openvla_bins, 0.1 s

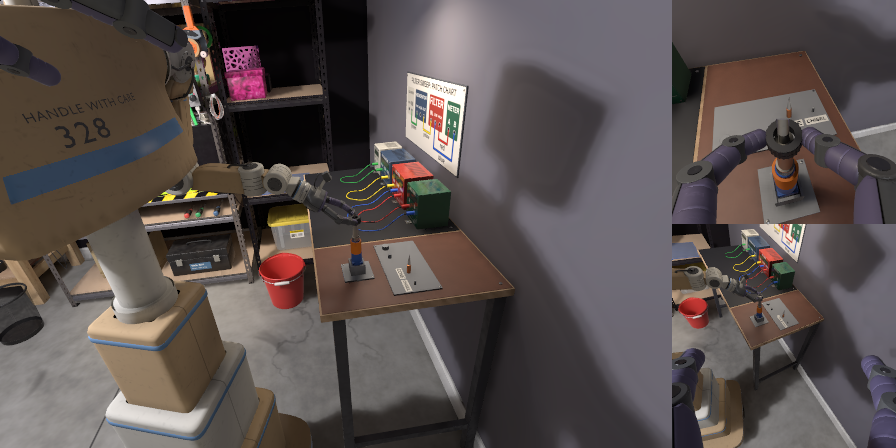R -169 -117 233, 45 10 89, 89 5 -46, 126, tips 0 -74 146, 0 74 147. L 49 -16 955, 88 45 17, -8 47 -88, 24, tips 0 21 145, 0 -20 146. Base. Camera 1468, -7 -88 -48

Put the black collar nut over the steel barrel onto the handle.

128 128 128 128 128 128 255 128 128 128 128 128 128 128 129 129 128 128 128 19 128 128 128 128 128 128 128 128 128
